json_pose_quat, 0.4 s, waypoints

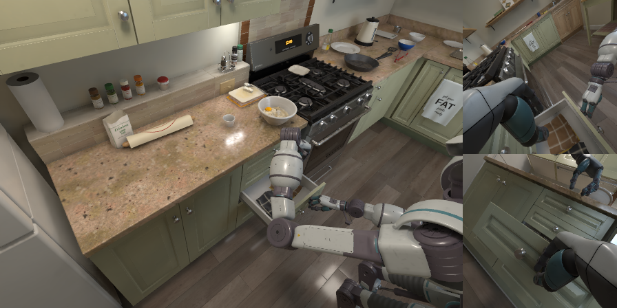R 546 -124 502, 50 23 -84, 76 35 55, 4, tips 21 46 153, 30 70 155, 6 69 154. L 700 -47 844, 1 0 -100, -2 100 0, 37, tips 21 -29 153, 30 -87 154, 6 -87 154. Base. Camera 224 844 1796, 54 -46 -71, -61 -79 4
{"right": {"position": [0.546, -0.124, 0.502], "rotation": [0.154, 0.519, 0.806, 0.240], "gripper": 0.004, "thumb": [0.021, 0.046, 0.153], "index": [0.030, 0.070, 0.155], "middle": [0.006, 0.069, 0.154]}, "left": {"position": [0.700, -0.047, 0.844], "rotation": [0.004, -0.010, 1.000, 0.000], "gripper": 0.037, "thumb": [0.021, -0.029, 0.153], "index": [0.030, -0.087, 0.154], "middle": [0.006, -0.087, 0.154]}, "base": [0.000, 0.000, 0.000]}

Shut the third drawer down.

{"right": {"position": [0.594, -0.122, 0.502], "rotation": [0.152, 0.519, 0.806, 0.239], "gripper": 0.005, "middle": [0.005, 0.072, 0.155]}, "left": {"position": [0.701, -0.047, 0.843]}}
